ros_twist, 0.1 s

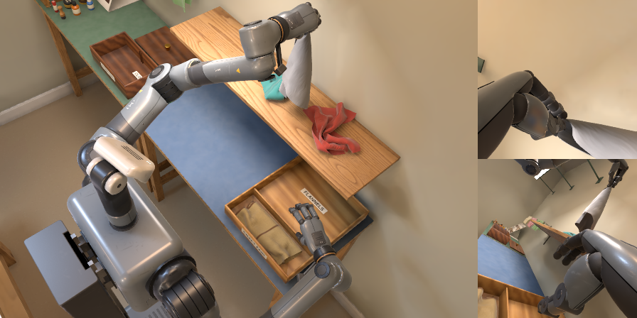R 499 -184 1091, 25 66 -71, 26 66 71, 70, tips 17 4 124, 27 89 125, 6 90 125, -16 90 121. L 699 96 1561, 66 35 -66, -75 32 -58, 0, tips 13 -37 124, 24 -50 125, 6 -51 125, -13 -47 121. Base. Camera -48 -476 2259, 39 42 -82, 78 -63 5

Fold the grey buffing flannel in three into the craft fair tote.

right_twist: {linear: {x: 0.000, y: 0.000, z: 0.000}, angular: {x: 0.00, y: 0.00, z: 0.00}}
right_gripper: {position: 0.069}
right_thumb: {thumb_x: 0.000, thumb_y: 0.000, thumb_z: 0.000}
right_index: {index_x: 0.000, index_y: 0.000, index_z: 0.000}
right_middle: {middle_x: 0.000, middle_y: 0.000, middle_z: 0.000}
right_ring: {ring_x: 0.000, ring_y: 0.000, ring_z: 0.000}
left_twist: {linear: {x: -0.004, y: 0.003, z: -0.088}, angular: {x: -0.06, y: 0.12, z: 0.10}}
left_gripper: {position: 0.000}
left_thumb: {thumb_x: 0.000, thumb_y: 0.000, thumb_z: 0.000}
left_index: {index_x: 0.000, index_y: 0.000, index_z: 0.000}
left_middle: {middle_x: 0.000, middle_y: 0.000, middle_z: 0.000}
left_ring: {ring_x: 0.000, ring_y: 0.000, ring_z: 0.000}
cmd_vel: {linear: {x: 0.000, y: 0.000}, angular: {z: 0.00}}
